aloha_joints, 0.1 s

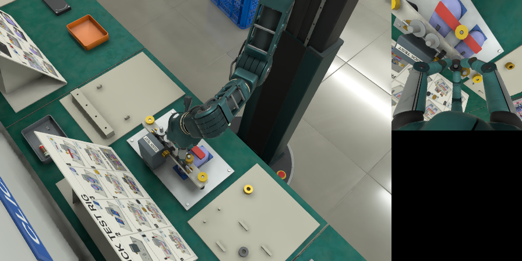R joints -19 10 102 -45 -109 -102, 427 37 128, 0 -4 -100, -26 96 -4, 21, tips 0 -20 152, 15 9 152, -17 10 152. Torso joints 797. Base. Camera 732 405 1051, -35 -37 -86, -76 65 3
[-0.338, 0.166, 1.773, -0.789, -1.897, -1.780, 0.15, 0.000, -0.020, 0.152, 0.015, 0.009, 0.152, -0.017, 0.010, 0.152, 0.797, 0.000, 0.000, 0.000]

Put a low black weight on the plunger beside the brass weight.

[-0.338, 0.165, 1.770, -0.788, -1.894, -1.777, 0.04, 0.000, -0.011, 0.147, 0.008, 0.001, 0.148, -0.010, 0.002, 0.148, 0.797, 0.000, 0.000, 0.000]
